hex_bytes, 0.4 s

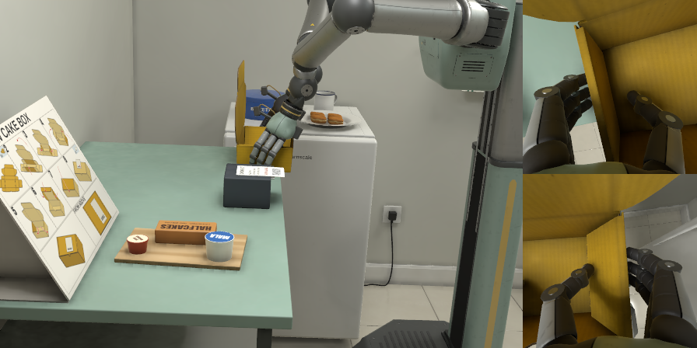R 36 514 2034, -51 86 5, 6 -3 100, 45, tips 0 -33 145, 23 29 146, 0 30 147, -23 30 147. L 31 534 1831, -41 91 -1, 34 16 93, 52, tips 0 35 143, 23 -34 147, 0 -34 146, -23 -35 147. Base. Camera 559, 1 30 95, 100 -4 0

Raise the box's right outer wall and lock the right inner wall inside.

7D582483C71778A776D138008707DC8007DF7EC8007D37F78007DE7F58028027F680080080074B8007F380E800800800800800800800800800800800800
